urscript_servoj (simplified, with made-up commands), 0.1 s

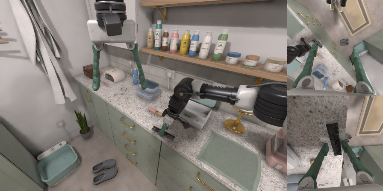R joints 113 22 -100 73 -65 0 90, 678 -153 24, 14 18 -97, -79 62 0, 48. L joints 168 2 -111 80 -84 54 161, 511 48 437, 0 0 -100, 0 100 0, 124. Torso joints 469. Camera 202 -5 602, 83 -4 -55, -5 -100 0
right: servoj([1.9743, 0.3764, -1.7516, 1.2819, -1.1380, 0.0067, 1.5772])
right: rq_move(156)
left: servoj([2.9365, 0.0297, -1.9390, 1.3996, -1.4622, 0.9419, 2.8163])
left: rq_move(0)
set_torso([0.469])

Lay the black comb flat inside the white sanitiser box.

right: servoj([1.9587, 0.3744, -1.7543, 1.2736, -1.1241, -0.0034, 1.5687])
left: servoj([2.9359, 0.0293, -1.9399, 1.3985, -1.4621, 0.9423, 2.8154])
